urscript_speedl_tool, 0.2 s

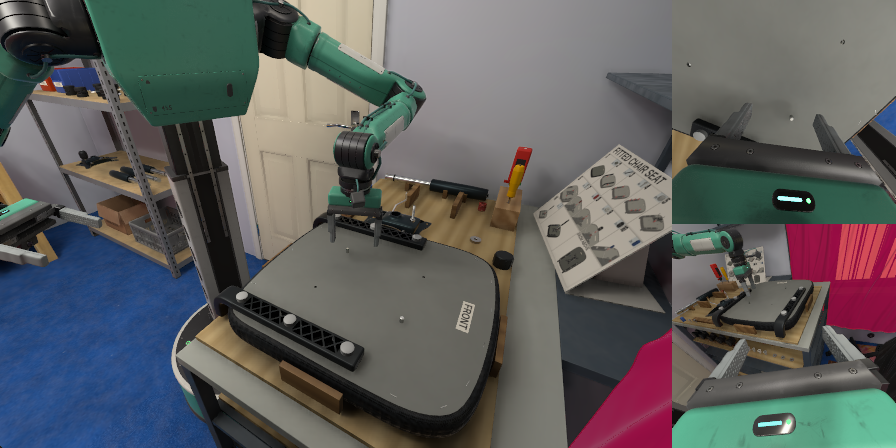R -487 294 455, 96 26 -7, -8 1 -100, 110. L 39 387 588, 0 100 -1, -98 0 19, 91. Base. Camera 523, -1 51 86, 100 1 0

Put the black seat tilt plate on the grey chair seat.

speedl(in_tool([0.000, 0.000, 0.000, 0.00, 0.00, 0.00]), a=5) # right
rq_move(0) # right
speedl(in_tool([-0.155, -0.062, -0.003, 0.00, 0.00, -0.71]), a=5) # left
rq_move(44) # left
set_base([0.000, 0.000, 0.00])
